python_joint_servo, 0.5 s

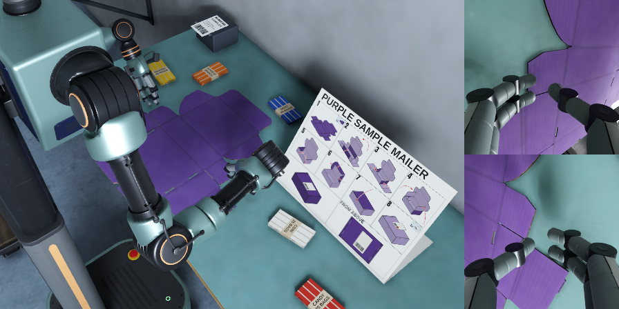R joints -8 26 104 55 -91 75, 377 -239 46, 0 50 -87, 38 -80 -46, 15, tips 0 -17 145, 12 15 147, -12 15 147. L joints -7 17 104 51 -93 97, 379 185 41, 0 -56 -83, 0 -83 56, 14, tips 0 16 145, 12 -15 146, -12 -15 146. Torso joints 851. Base. Camera -157 -872 1150, 40 50 -77, 77 -63 0
right.servo_j([-0.143, 0.450, 1.823, 0.962, -1.585, 1.317])
right.gripper.move(0.015)
right.move_thumb(0.000, -0.017, 0.145)
right.move_index(0.012, 0.015, 0.147)
right.move_middle(-0.012, 0.015, 0.147)
left.servo_j([-0.127, 0.289, 1.809, 0.883, -1.617, 1.685])
left.gripper.move(0.014)
left.move_thumb(0.000, 0.016, 0.145)
left.move_index(0.012, -0.015, 0.146)
left.move_middle(-0.012, -0.015, 0.146)
torso.move(0.851)
base.move(0.000, 0.000, 0.000)

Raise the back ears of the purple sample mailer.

right.servo_j([-0.134, 0.341, 1.806, 0.932, -1.597, 1.682])
right.move_thumb(0.000, -0.017, 0.146)
left.servo_j([-0.128, 0.289, 1.811, 0.883, -1.617, 1.686])
left.move_thumb(0.000, 0.017, 0.146)
